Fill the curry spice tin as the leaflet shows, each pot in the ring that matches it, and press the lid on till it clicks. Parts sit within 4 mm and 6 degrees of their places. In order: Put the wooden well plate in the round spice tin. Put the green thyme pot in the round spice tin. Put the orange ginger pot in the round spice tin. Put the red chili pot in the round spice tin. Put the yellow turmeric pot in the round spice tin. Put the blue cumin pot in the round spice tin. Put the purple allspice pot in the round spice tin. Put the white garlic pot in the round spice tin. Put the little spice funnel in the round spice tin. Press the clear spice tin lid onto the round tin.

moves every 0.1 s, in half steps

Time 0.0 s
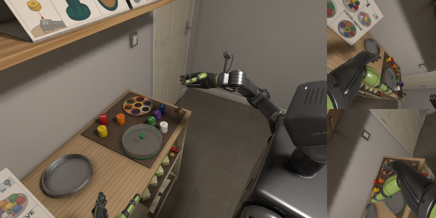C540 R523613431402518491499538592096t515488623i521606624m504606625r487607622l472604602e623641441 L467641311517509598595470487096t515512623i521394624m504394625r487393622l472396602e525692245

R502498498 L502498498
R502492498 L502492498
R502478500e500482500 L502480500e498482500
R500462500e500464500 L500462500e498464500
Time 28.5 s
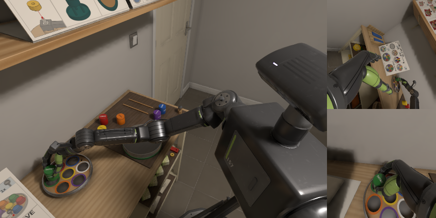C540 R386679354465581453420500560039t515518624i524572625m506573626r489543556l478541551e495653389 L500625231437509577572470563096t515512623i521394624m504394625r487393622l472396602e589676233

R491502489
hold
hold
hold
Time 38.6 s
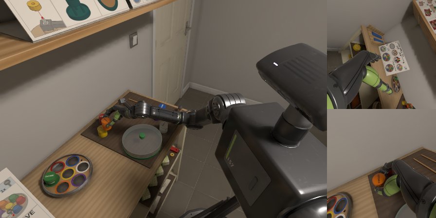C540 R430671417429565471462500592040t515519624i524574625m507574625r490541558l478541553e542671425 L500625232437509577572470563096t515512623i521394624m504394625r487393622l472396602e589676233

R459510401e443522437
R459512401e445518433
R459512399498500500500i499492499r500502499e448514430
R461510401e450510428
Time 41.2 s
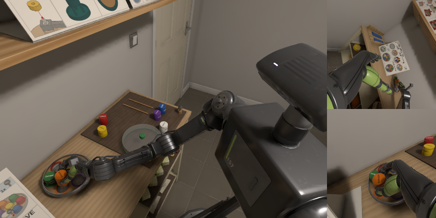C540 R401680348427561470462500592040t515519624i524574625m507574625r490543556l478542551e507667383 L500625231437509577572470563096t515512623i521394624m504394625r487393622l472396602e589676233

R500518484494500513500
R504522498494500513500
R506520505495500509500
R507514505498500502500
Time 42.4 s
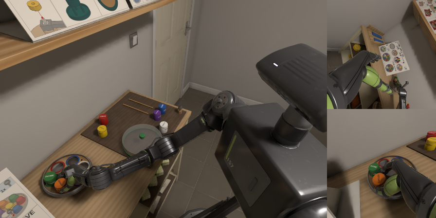C540 R400689345430566471462500592040t515519624i524574625m507574625r490543556l478542551e506667379 L501625231437509577572470563096t515512623i521394624m504394625r487393622l472396602e589676233

R502498502
Rt501513498i500494499m499493499
Rt500504500i500498500m500498500
Rt500499500i500501500m500501500
Rt500497500i500503500m500503500
Rt500495500i500505500m500505500
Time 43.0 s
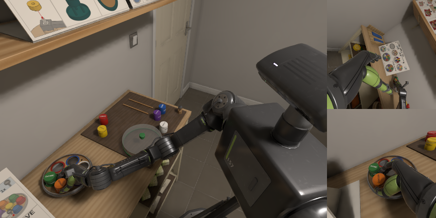C540 R400689345430566471462500592045t514516624i524576625m506576625r490543556l478542551e506667379 L501625231437509577572470563096t515512623i521394624m504394625r487393622l472396602e589676233

Rt500494500i500507500m500507500r500498504l501499504
Rt501496500i500505500m500505500l500499503
Rt501499500r500498507l501498506
R502494502l500499503
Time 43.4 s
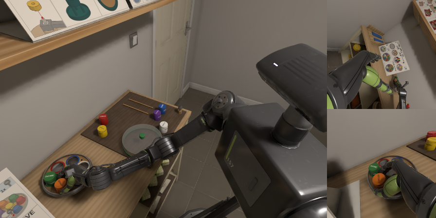C540 R400689345430566471462500592055t515512625i524581625m506582625r490541561l478540556e506667379 L501625231437509577572470563096t515512623i521394624m504394625r487393622l472396602e589676233

R501476506l500500503
R504456515r500500502l500500502
R510442537500500498500r500500502e494494536
R515440564500500496500r500500502
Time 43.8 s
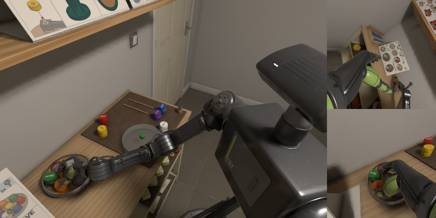C540 R401679351431566472462500592054t515512625i524581625m506582625r490541564l478540558e505666382 L501625231437509577572470563096t515512623i521394624m504394625r487393622l472396602e589676233

R520454587503498494500l501500501
R523476597503498494500r500499501
R523490601503500494500
R523496601503500494500l500500501e524498573
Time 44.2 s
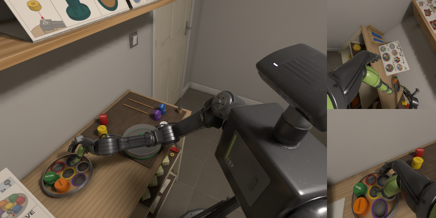C540 R406675372434570473461500592054t515512625i524581625m506582625r490540566l479540559e509667397 L501625232437509577572470563096t515512623i521394624m504394625r487393622l472396602e589676233

R523500599503500494500e528492576
R525500599503500494500e530492570
R525500601501500494500e533490568
R525500601503500494500e533486566
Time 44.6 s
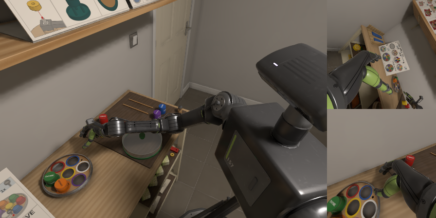C540 R411676394437573474461500592054t515512625i524581625m506582625r490540566l479539560e516665413 L501625232437509577572470563096t515512623i521394624m504394625r487393622l472396602e589676233

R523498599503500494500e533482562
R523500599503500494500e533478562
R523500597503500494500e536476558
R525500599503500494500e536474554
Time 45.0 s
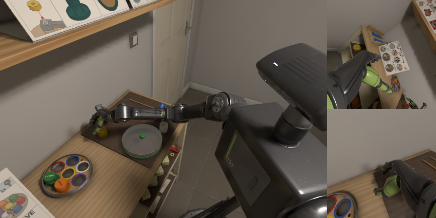C540 R416676416441577475461500592054t515512625i524581625m506582625r490540566l479539560e524660427 L500625232437509577572470563096t515512623i521394624m504394625r487393622l472396602e589676233

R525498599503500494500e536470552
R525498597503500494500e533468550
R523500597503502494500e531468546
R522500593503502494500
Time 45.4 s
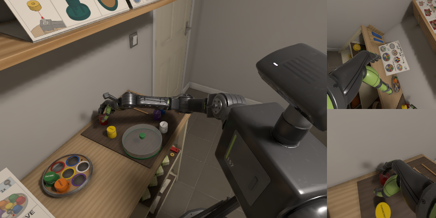C540 R421677438444580477462500592054t515512625i524581625m506582625r490540566l479539560e531654438 L500625232437509577572470563096t515512623i521394624m504394625r487393622l472396602e589676233

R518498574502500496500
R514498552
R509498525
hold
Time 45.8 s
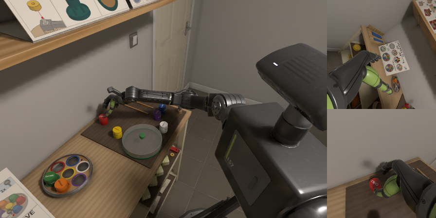C540 R423677448445581477461500592054t515512625i524581625m506582625r490540566l479539560e535650443 L501625232437509577572470563096t515512623i521394624m504394625r487393622l472396602e589676233

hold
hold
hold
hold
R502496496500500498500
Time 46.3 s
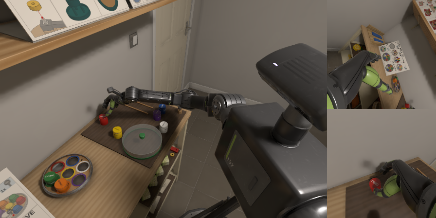C540 R423677448445581477461500592054t515512625i524581625m506582625r490540566l479539560e535650443 L500625232437509577572470563096t515512623i521394624m504394625r487393622l472396602e589676233

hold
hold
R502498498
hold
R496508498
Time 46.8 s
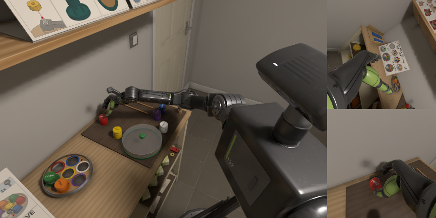C540 R423677447446581477461500592054t515512625i524581625m506582625r490540566l479539560e535650443 L500625232437509577572470563096t515512623i521394624m504394625r487393622l472396602e589676233

R485528494
R477542491
R481546490
R489534493
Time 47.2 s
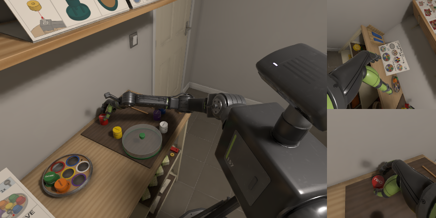C540 R419686446446581477461500592054t515512625i524581625m506582625r490540566l479539560e531654438 L500625232437509577572470563096t515512623i521394624m504394625r487393622l472396602e589676233

R496514496
hold
hold
hold
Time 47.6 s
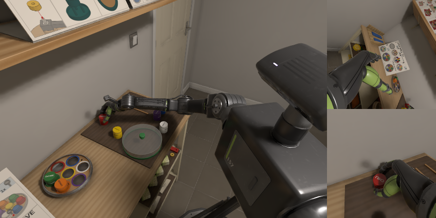C540 R418688445446581477461500592054t515512625i524581625m506582625r490540566l479539560e531655437 L500625232437509577572470563096t515512623i521394624m504394625r487393622l472396602e589676233

hold
R502496502
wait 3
Rt500510500i500490500m500490500
Rt500505500i500498500m500498500
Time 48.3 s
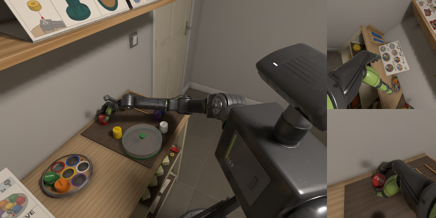C540 R418688446446581477461500592051t515514625i524580625m506580625r490540566l479539560e531655437 L500625232437509577572470563096t515512623i521394624m504394625r487393622l472396602e589676233

Ri500496500m500496500
Ri500499500m500499500
Rt500507499i499494499m500494499r500501499l500500499
Rt501514498i499492499m500492498r500500497l500500497
Rt501518497i499491499m500491498l501500497
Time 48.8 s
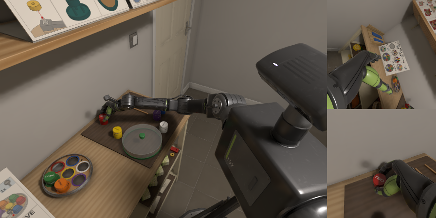C540 R418688446446581477461500592041t515518624i524575625m506575625r490540565l479540559e531655437 L500625232437509577572470563096t515512623i521394624m504394625r487393622l472396602e589676233

Rr500500497
R502486498t501518496i499490498m500491498r500500497l501501498
R500466496l500500498
R494446481r500500497l500500498e487484505
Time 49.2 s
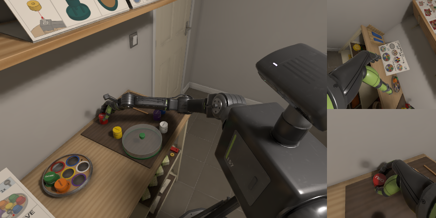C540 R418685445446581477461500592040t515519624i524574625m506574625r490540561l479540555e530654438 L500625232437509577572470563096t515512623i521394624m504394625r487393622l472396602e589676233

R483436456r500500497l500500498e472486495
R473442433
R467460418i499491499r500501498l500501498
R464478409
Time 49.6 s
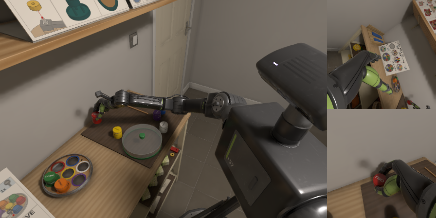C540 R412674432446581477461500592040t515519624i524574625m507574625r491540558l479540553e522653433 L500625232437509577572470563096t515512623i521394624m504394625r487393622l472396602e589676233

R462490407
R462498409i499491498r499501498l500501498
R462500409
R462500407
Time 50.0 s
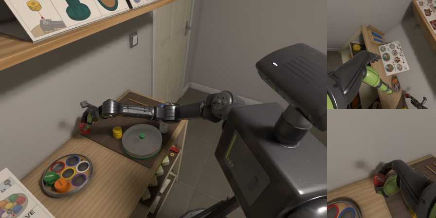C540 R403673412446581477461500592040t515519624i524574625m507574625r490541556l478542551e510656420 L500625232437509577572470563096t515512623i521394624m504394625r487393622l472396602e589676233

R462500407r500502499e453498436
R462500407e455492435
R462498409e456490429
R464500409e458486427
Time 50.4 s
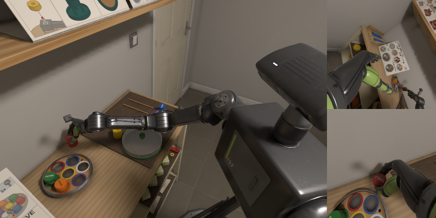C540 R394673391446581478461500592040t515519624i524574625m507574625r490543556l478542551e500655405 L500625232437509577572470563096t515512623i521394624m504394625r487393622l472396602e589676233

R464502409
R470508426
R483518454
R494520479
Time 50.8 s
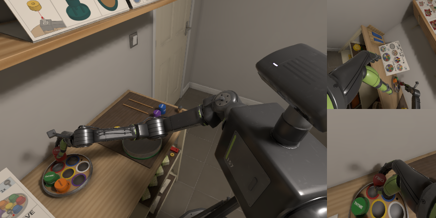C540 R388676375446581478461500592040t515519624i524574625m507574625r490543556l478542551e494652391 L500625231437509577572470563096t515512623i521394624m504394625r487393622l472396602e589676233

R499510494
hold
hold
hold
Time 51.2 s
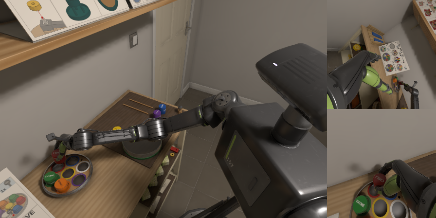C540 R387678374446581478461500592040t515519624i524574625m507574625r490543556l478542551e494652390 L501625232437509577572470563096t515512623i521394624m504394625r487393622l472396602e589676233

R494502485498500504500
R487508472495500509500
R491514477494500513500
R497520488494500513500
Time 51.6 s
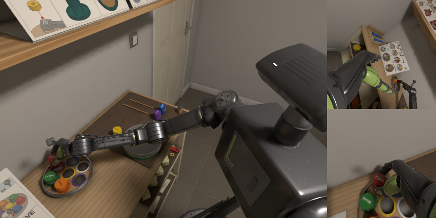C540 R385680369440576475461500592040t515519624i524574625m507574625r490543556l478542551e494653387 L500625231437509577572470563096t515512623i521394624m504394625r487393622l472396602e589676233

R504522498494500513500
R508520503497500512500
R507512505500500502500
R506506503501500494500
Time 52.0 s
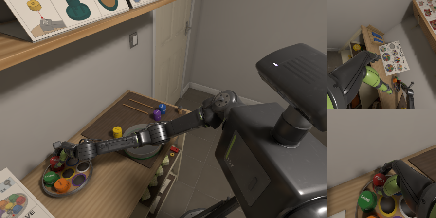C540 R386684369437573474461500592040t515519624i524574625m507574625r490543556l478542551e497656388 L501625232437509577572470563096t515512623i521394624m504394625r487393622l472396602e589676233

R500506500503500488500
R496510500508500483500
R492510497508500483500
R494512497506500487500
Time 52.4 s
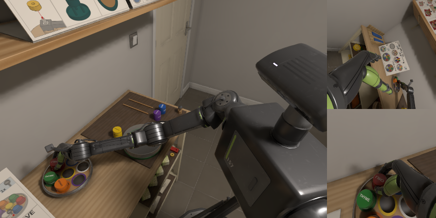C540 R384687369446581477461500592040t515519624i524574625m507574625r490543556l478542551e493652384 L500625231437509577572470563096t515512623i521394624m504394625r487393622l472396602e589676233

R498506500
hold
hold
hold
Rt501513498i499493499m499493498
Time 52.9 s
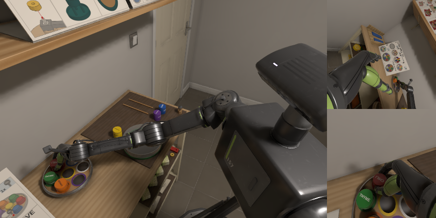C540 R384688369447582478461500592040t515519624i524574625m507574625r490543556l478542551e492650383 L501625232437509577572470563096t515512623i521394624m504394625r487393622l472396602e589676233

Rt500505500i500498500m500498500
Rt500499500i500501500m500501500
Rt500497500i500503500m501503500
Rt500495500i500505500m500505500
Rt500494500i500507500m500507500r500498504l500499504
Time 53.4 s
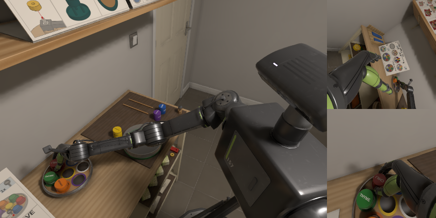C540 R384688369447582478461500592046t515516625i524577625m507577625r490543556l478542551e492650383 L501625232437509577572470563096t515512623i521394624m504394625r487393622l472396602e589676233

Rt500496500i500505500m500505500l500499503
Rm500502500r500498507l501498506
R504494502l500499503
R507478507500498498500r500500504l500500503
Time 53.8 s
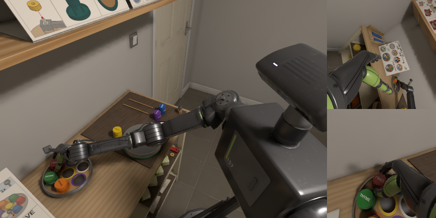C540 R384688369447582478461500592055t515512625i524582626m507581625r490541562l479540556e492650383 L500625232437509577572470563096t515512623i521394624m504394625r487393622l472396602e589676233

R512464517498494498500r500500502l500500502
R529464546494484495500t500501500r500500502e518516569
R546472572491476491500r500500502e533522598
R553480584491472491500l500500501e543518603
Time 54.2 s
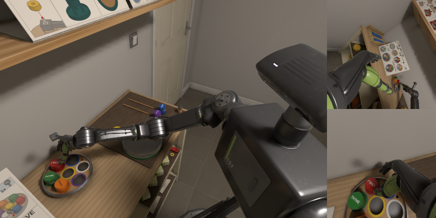C540 R390681377453583470452505588054t515512625i524582625m507581625r490541565l478540558e497654396 L500625231437509577572470563096t515512623i521394624m504394625r487393622l472396602e589676233

R557490587491470493500
R557494585490472497500
R557492585492476501500
R559492583493480507500l501499501
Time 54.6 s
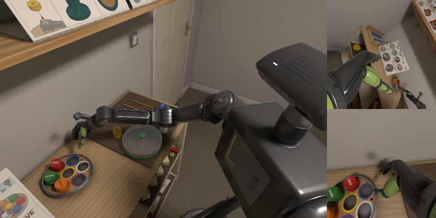C540 R403680396463582456435511576054t515512625i524582625m507581625r490541566l478540559e509656418 L501625232437509577572470563096t515512623i521394624m504394625r487393622l472396602e589676233

R559494583490482513500
R559494583490482517500
R559494581492484519500e590482579
R559494579492488521500
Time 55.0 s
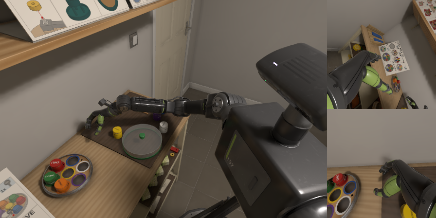C540 R415679414460574446425508566054t515512625i524582625m507581625r490541566l479539560e528655436 L501625232437509577572470563096t515512623i521394624m504394625r487393622l472396602e589676233

R556494575492490521500
R546494560492492519500
R532496540494494513500
R516498520
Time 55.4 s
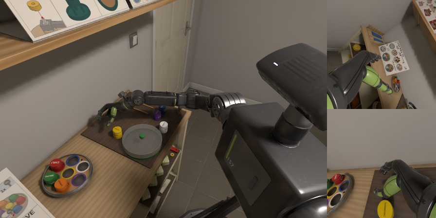C540 R425678427454565439421501561054t515512625i524582625m507581625r490541566l479539560e543650445 L501625232437509577572470563096t515512623i521394624m504394625r487393622l472396602e589676233

R503498506500500502500
hold
R502500498
hold
